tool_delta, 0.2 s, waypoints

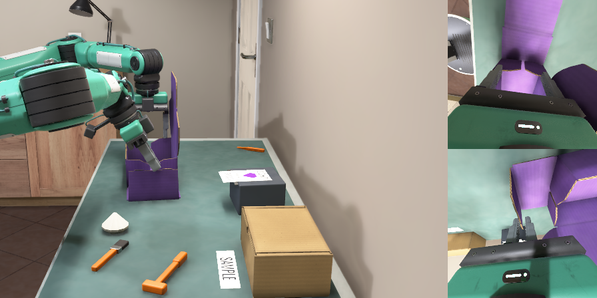R -160 414 1239, 48 87 8, -17 0 99, 13. L -212 417 1521, 0 100 0, 99 0 16, 86. Base. Camera 518, 0 29 96, 100 -2 0

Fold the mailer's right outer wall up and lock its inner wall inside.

R514495528501504501487 L500503512500501500499 B500500500
